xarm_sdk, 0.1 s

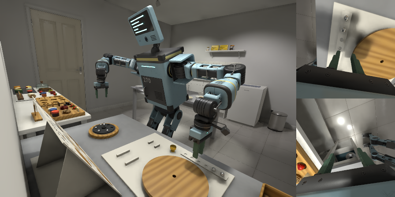R 412 -281 937, 0 0 -100, -100 -1 0, 70. L 333 609 871, -1 0 -100, 100 7 -1, 33. Base. Camera 845 875 1237, -62 -75 -25, -78 62 5
right.set_servo_cartesian([411.8, -281.4, 937.3, 180.0, 0.0, -89.5])
right.set_gripper_position(541)
left.set_servo_cartesian([332.5, 608.7, 870.5, -179.7, 0.1, 94.2])
left.set_gripper_position(259)
base.move(0.0, 0.0, 0.0)

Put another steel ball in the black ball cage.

right.set_servo_cartesian([412.1, -281.4, 937.1, 180.0, 0.0, -89.5])
left.set_servo_cartesian([313.9, 652.8, 868.7, -179.7, -0.1, 94.3])
base.move(-0.1, 0.2, 0.0)
